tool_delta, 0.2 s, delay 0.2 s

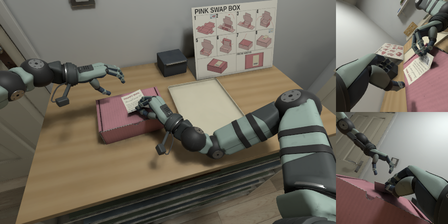R -93 395 364, -80 44 40, -17 -82 55, 0, tips 13 33 103, 18 39 104, 4 43 105, -10 42 101. L -176 356 423, 43 87 24, -75 50 -44, 50, tips 13 -8 105, 18 -71 105, 3 -71 105, -11 -71 102. Base. Head -14 49. Camera 497, 0 75 66, 100 0 0

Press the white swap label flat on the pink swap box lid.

R502499501497492505500t506523489i497478487m500496498r500496498 L500501500500500500501t500500500i500500500m499500500r500500500 B500500500 E500500
